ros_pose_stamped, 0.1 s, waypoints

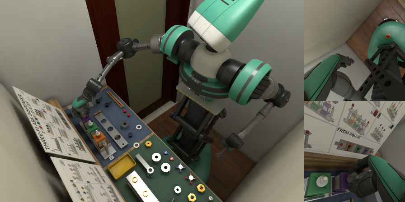R 550 -391 1002, 0 0 -100, 81 -59 0, 23, tips 15 28 124, 24 65 125, 6 66 125, -10 43 56, -22 42 51. L 26 209 834, -37 -74 -56, 25 -66 71, 96, tips 15 12 123, 21 -106 124, 4 -106 125, -13 -107 122, -28 -104 102. Base. Camera 716 332 1846, -45 -47 -76, -72 70 0
right_pose: {position: {x: 0.5499, y: -0.3915, z: 1.0022}, orientation: {x: -0.892, y: -0.452, z: 0.002, w: 0.000}}
right_gripper: {position: 0.0227}
right_thumb: {thumb_x: 0.0146, thumb_y: 0.0277, thumb_z: 0.1240}
right_index: {index_x: 0.0237, index_y: 0.0648, index_z: 0.1251}
right_middle: {middle_x: 0.0056, middle_y: 0.0661, middle_z: 0.1252}
right_ring: {ring_x: -0.0100, ring_y: 0.0431, ring_z: 0.0558}
right_little: {little_x: -0.0221, little_y: 0.0421, little_z: 0.0507}
left_pose: {position: {x: 0.0256, y: 0.2089, z: 0.8336}, orientation: {x: 0.883, y: 0.036, z: -0.224, w: 0.411}}
left_gripper: {position: 0.0960}
left_thumb: {thumb_x: 0.0151, thumb_y: 0.0120, thumb_z: 0.1231}
left_index: {index_x: 0.0211, index_y: -0.1057, index_z: 0.1242}
left_middle: {middle_x: 0.0040, middle_y: -0.1062, middle_z: 0.1253}
left_ring: {ring_x: -0.0126, ring_y: -0.1069, ring_z: 0.1215}
left_little: {little_x: -0.0282, little_y: -0.1044, little_z: 0.1022}
base: {forward: 0.0000, left: 0.0000, turn_left: 0.000}

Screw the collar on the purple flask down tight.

right_pose: {position: {x: 0.5502, y: -0.3907, z: 1.0024}, orientation: {x: -0.992, y: -0.123, z: 0.007, w: 0.000}}
right_gripper: {position: 0.0079}
right_thumb: {thumb_x: 0.0183, thumb_y: 0.0572, thumb_z: 0.1122}
right_index: {index_x: 0.0214, index_y: 0.0510, index_z: 0.1210}
right_middle: {middle_x: 0.0052, middle_y: 0.0512, middle_z: 0.1193}
right_ring: {ring_x: -0.0104, ring_y: 0.0428, ring_z: 0.0554}
right_little: {little_x: -0.0213, little_y: 0.0413, little_z: 0.0513}
left_pose: {position: {x: 0.0254, y: 0.2091, z: 0.8332}, orientation: {x: 0.882, y: 0.034, z: -0.223, w: 0.414}}
base: {forward: -0.0004, left: 0.0005, turn_left: 0.000}
